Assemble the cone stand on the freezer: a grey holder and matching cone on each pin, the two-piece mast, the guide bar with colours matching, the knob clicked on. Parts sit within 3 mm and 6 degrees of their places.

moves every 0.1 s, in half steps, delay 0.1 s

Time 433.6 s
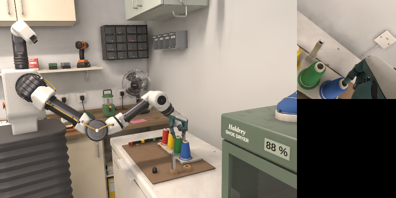C511 R533602537502600500593498537019t515523624i515570626m506544574r490540566l478539559e439584515

R467498405
R467498405
R467498410
R473498430
R481498451
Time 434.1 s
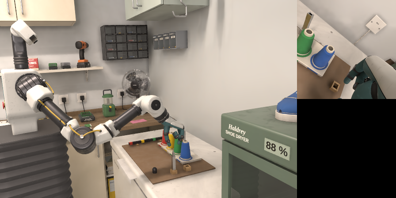C511 R525603513501600500593499537019t515523624i515570626m506544574r490540566l478539559e432584486

R490496478
R496496494499500502500
hold
hold
R497496501
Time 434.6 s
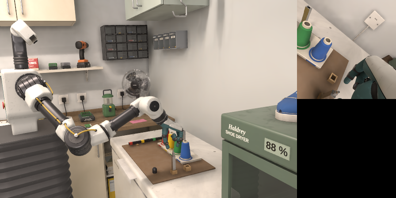C511 R524603508500600500593500537019t515523624i515570626m506544574r490540566l478539559e429582477

hold
R497498501t500501500i500499500
R497516501
R497534501t500502500i500498500
R497542501t500506499i500493499m500500499r500500499
R497542501t500504500i500496500m500499500r499500500
R498538499t500504499i500495499m500500499
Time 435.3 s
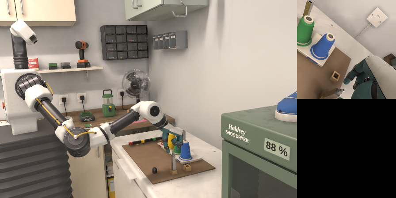C511 R524609508500600500593500537015t515525624i515568626m506544574r490540566l478539559e428584478

R497532501t500502500i500496500m500500501r500500501
R497520501t500503500i501495500
hold
Rt500503500i501495500
R497496501t500503500i500495500
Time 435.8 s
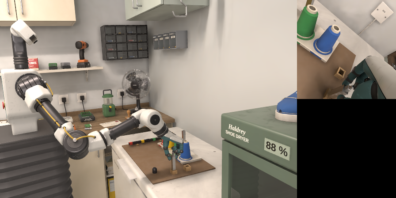C511 R524617508500600500593500537007t515530624i516561626m506543575r490540566l478539559e426586479

Rt500503500i500495500
Rt500501500i500497499
Rt500507498i501493497m500500498r500500498l501501499
Rt501512496i502488495m500500497r500500497l501501497
Rt501514495i502487495
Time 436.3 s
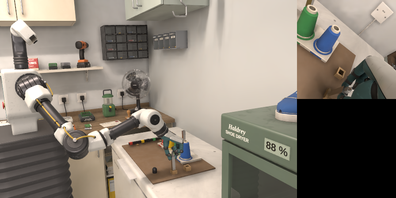C511 R524617508500600500593500537004t515531624i516557625m506543574r490540566l478539559e426586479

Rt501514495i502487495m500500497r500500497l501500497
Rt501514496m500500497r500500497
Rt501513496m500500497l500500498
Rm500500497r500500497l500500498
hold
R498494504m500500497r500501497l500501498
hold
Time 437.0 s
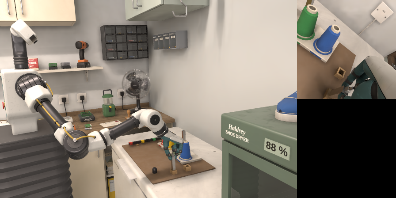C511 R524617508500600500593500537002t515533624i516557625m506544568r490540560l479540554e426586479

R497496501m500500497r500501498l500501498
hold
Rm500500497r499501498l500501499
R497484501
R497462501
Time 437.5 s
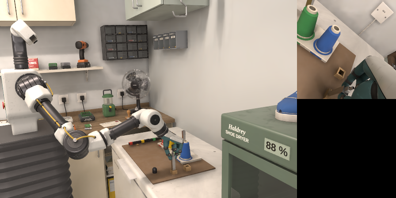C511 R524617508500600500593500537003t515533624i516557625m507544564r490541557l478541552e426587480

R499436506m500501499r500502499
R501414516
R507408536
R516420560
R524442582
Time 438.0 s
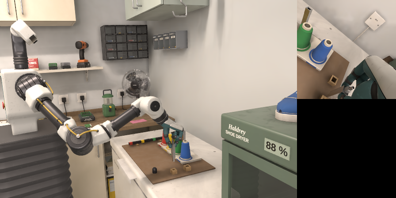C511 R525601511500600500593500537003t515533624i516557625m507545563r490543556l478542551e431583482

R529460593500500500500
R529468598
R528470597
R526470596
R528470597
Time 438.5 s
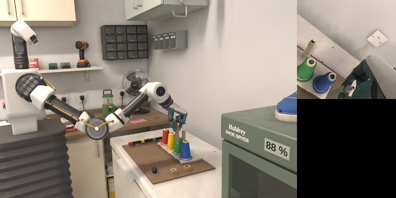C511 R533591534500600500593500537003t515533624i516557625m507545563r490543556l478542551e442580511

R529470598
R528470597
R528472597
R527472594
R522484576
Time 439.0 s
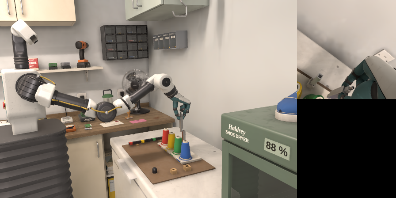C511 R541584560500600500593501537003t515533624i516557625m507545563r490543556l478542551e447565536

R512504550
R505516522
hold
hold
hold
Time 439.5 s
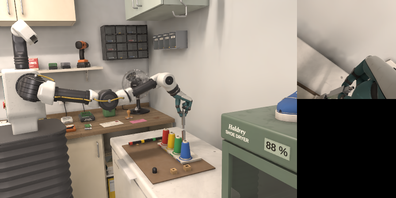C511 R545585572500600500593500537003t515533624i516557625m507545563r490543556l478542551e447555544

hold
hold
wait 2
R494498499
hold
hold
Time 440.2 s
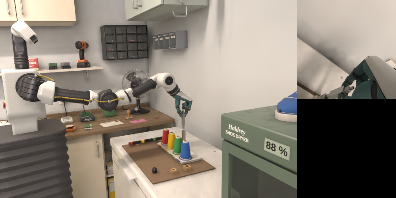C511 R545585572500600500593500537003t515533624i516557625m507545563r490543556l478542551e447555544

R497494501
hold
hold
R496500500500502500500
R496502500
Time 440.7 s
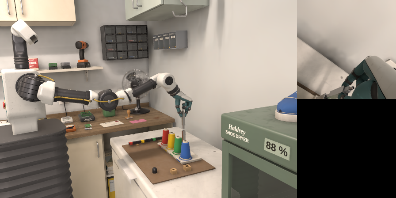C511 R545585572500600500593500537003t515533624i516557625m507545563r490543556l478542551e447555544

R497504501500504500500
R497504501
R496504503
R496506500
R496506500
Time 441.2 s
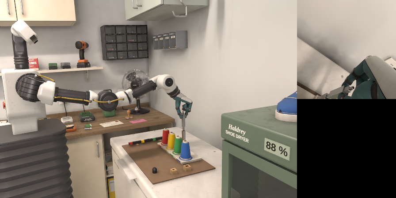C511 R545587572500600500594500535003t515533624i516557625m507545563r490543556l478542551e447556544

R496504500
R497500501
hold
hold
hold
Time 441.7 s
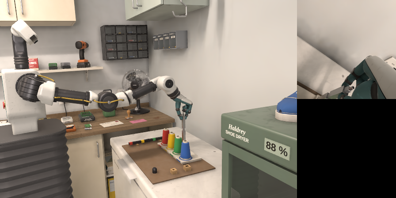C511 R545589572500600500594500535003t515533624i516557625m507545563r490543556l478542551e447557544

R496504500
R496512500497500501500
R495516502497498501500
R496510503
hold
hold
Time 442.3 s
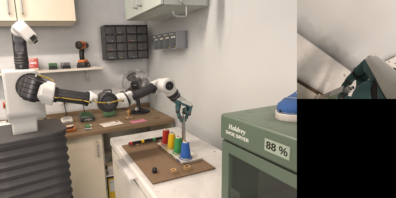C511 R545592572499600499593501536003t515533624i516557625m507545563r490543556l478542551e447557544

hold
R496498500t501507498i501494498
Rt500499500i500499500
R496498500t500498500i500502500
Rt500496500i500504500
Rt500495500i499508500m500500502r500499502l500499501
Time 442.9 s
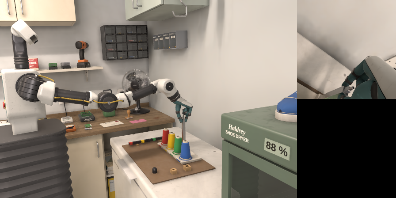C511 R545593572500600499593501536005t515531624i516558625m507545563r490543556l478542551e447557544

Rt500495500i499508500m500497504r500496503l500500503
Rt500499500i499505500m500500505r500499505l500499504
Rm500498506r500499503l501497504
Rm500500507r500501505l501498504
Rr500499505l501499504
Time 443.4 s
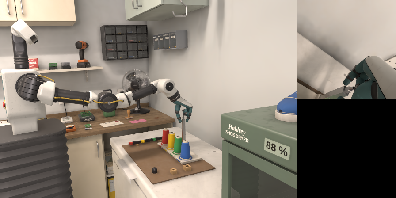C511 R545593572500600499593501536013t515527624i515566625m507544568r490541560l478540555e447557544

Rm499501504
Rr500500502
Rr500500501l500500501
R496492500t500497501i500503500r500500501
R496472500
R495450502500498500500t500495500i500504500
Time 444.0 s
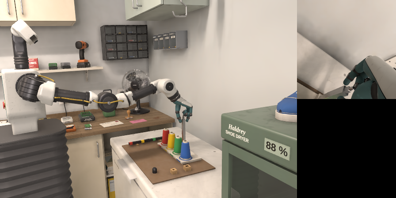C511 R545593572499600499593501536013t515527624i515567625m506543574r490540566l479539560e447557544

R482450509501488498500i500503500
R469470519499476497500
R459500527499466497500
R457518531499462497500
R452532533499462497500
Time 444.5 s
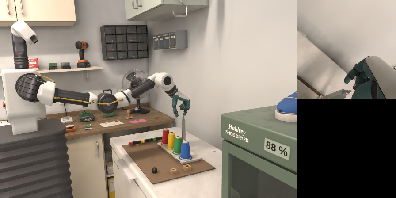C511 R541585575501600498587499549020t515522624i515571625m506544574r490540566l478539560e446560544

R452532533499462497500
R452532533499460497500
R454532532499460497500t501499500i500501500
R454532532499462497500
R454532532499462497500t500499500
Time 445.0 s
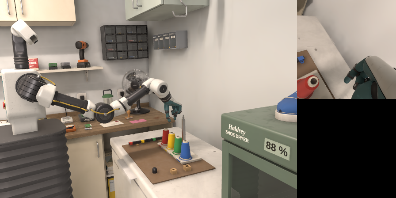C511 R529595583505600498564498577020t515522624i515571625m506544574r490540566l478539560e441571543

R454532532499462497500
R454530532499462497500
R454530532499462497500
R452532531499460497500
R454532532499460497500
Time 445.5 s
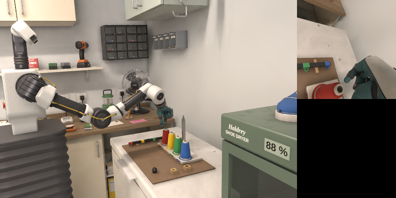C511 R518604592508600499534498594022t515521624i515572625m506544574r490540566l478539560e436578544

R454530532500462496500
R453532533499462497500
R454532532499462497500
R454530532499460497500
R452532531499460497500t500499500i500501500
